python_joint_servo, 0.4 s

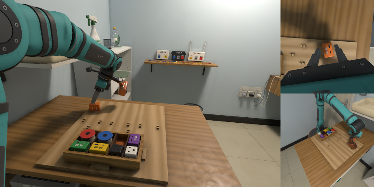R joints 4 12 96 25 82 64, 742 45 77, -12 43 -89, 96 27 0, 48. Camera 58 -268 402, 92 9 -37, 11 -99 3
arm.servo_j([0.073, 0.216, 1.676, 0.442, 1.428, 1.123])
arm.gripper.move(0.048)

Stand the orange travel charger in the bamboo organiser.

arm.servo_j([0.074, 0.218, 1.690, 0.445, 1.414, 1.116])
